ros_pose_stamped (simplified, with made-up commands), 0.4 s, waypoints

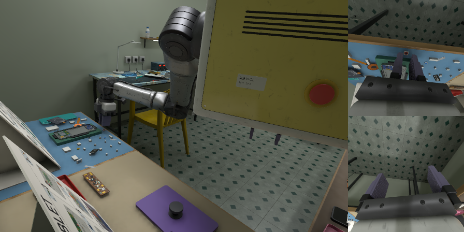R 448 -35 908, 0 0 -100, 0 -100 0, 94. L 223 653 893, -10 5 -99, -42 -91 0, 18. Base. Camera -499 28 1310, 87 34 -37, 40 -91 9
right_pose: {position: {x: 0.4477, y: -0.0346, z: 0.9078}, orientation: {x: -1.000, y: 0.000, z: 0.000, w: 0.000}}
right_gripper: {position: 0.0940}
left_pose: {position: {x: 0.2229, y: 0.6533, z: 0.8926}, orientation: {x: -0.976, y: 0.212, z: 0.055, w: 0.014}}
left_gripper: {position: 0.0183}
base: {forward: 0.0000, left: 0.0000, turn_left: 0.000}

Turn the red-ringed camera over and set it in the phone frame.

right_pose: {position: {x: 0.4475, y: -0.0350, z: 0.9080}, orientation: {x: -1.000, y: 0.000, z: 0.000, w: 0.000}}
left_pose: {position: {x: 0.2223, y: 0.6542, z: 0.8901}, orientation: {x: -0.977, y: 0.213, z: -0.001, w: 0.000}}
base: {forward: 0.0000, left: 0.0001, turn_left: 0.000}
